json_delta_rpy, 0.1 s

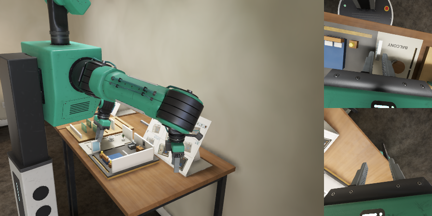R 321 -422 154, 0 0 -100, -61 -79 0, 52. L 265 109 94, -26 3 -96, 12 99 0, 20. Base. Camera -410 -1091 757, 65 68 -33, 73 -68 3

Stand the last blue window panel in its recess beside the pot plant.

{"left": {"position": {"x": 6.9, "y": 5.8, "z": 10.1}, "rotation": {"roll": 0.0, "pitch": -0.6, "yaw": -3.4}}}
